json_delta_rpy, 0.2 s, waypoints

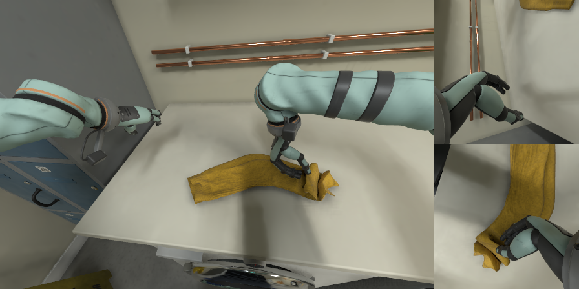R 500 -96 34, -25 -79 -56, 17 53 -83, 12, tips 13 27 104, 18 52 105, 4 52 105. L 530 326 104, 48 44 -76, -73 68 -7, 52, tips 13 -7 105, 18 -72 106, 3 -71 105. Base. Head 15 24. Camera 254 24 330, 70 23 -67, 24 -97 -8

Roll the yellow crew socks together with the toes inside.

{"right": {"position": {"x": 1.0, "y": 4.4, "z": 4.0}, "rotation": {"roll": 0.2, "pitch": -0.1, "yaw": 0.0}, "grip": 0.24, "thumb": {"thumb_x": 0.0, "thumb_y": -5.0, "thumb_z": 0.0}, "index": {"index_x": 0.0, "index_y": 4.0, "index_z": 0.0}, "middle": {"middle_x": 0.0, "middle_y": 5.0, "middle_z": 0.0}}, "left": {"position": {"x": 0.8, "y": -0.1, "z": 0.2}, "rotation": {"roll": 0.2, "pitch": 0.7, "yaw": 0.0}, "thumb": {"thumb_x": -0.1, "thumb_y": -0.3, "thumb_z": 0.0}, "index": {"index_x": 0.0, "index_y": -0.2, "index_z": 0.0}, "middle": {"middle_x": 0.1, "middle_y": 0.0, "middle_z": 0.0}}, "base": {"forward": 0.0, "left": 0.3, "turn_left": 0.0}, "head": {"pan": 0.0, "tilt": 0.1}}
